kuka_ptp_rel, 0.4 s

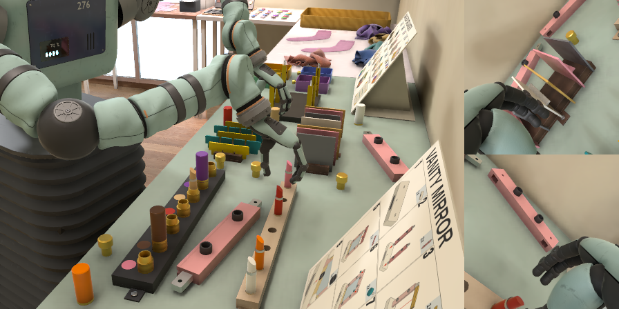R joints 71 12 -55 79 56 -99 90, 557 79 108, 0 0 -100, 99 17 0, 40, tips 13 13 105, 20 65 105, 5 65 106. L joints -8 112 -19 136 37 -44 106, 366 390 103, 1 0 -100, -99 -13 -1, 49, tips 13 -8 104, 20 -70 105, 5 -70 105. Torso joints 221. Base. Camera 889 -613 513, -48 76 -43, 84 54 1

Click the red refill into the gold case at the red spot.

R: PTP_REL {A1 -0.06, A2 -0.13, A3 -0.12, A4 -0.11, A5 -0.14, A6 0.07, A7 0.05}
L: PTP_REL {A1 13.70, A2 9.47, A3 -29.81, A4 -7.56, A5 -36.55, A6 19.96, A7 24.61}
L: GRIP(49.6)
SET_torso({t1 1.0})
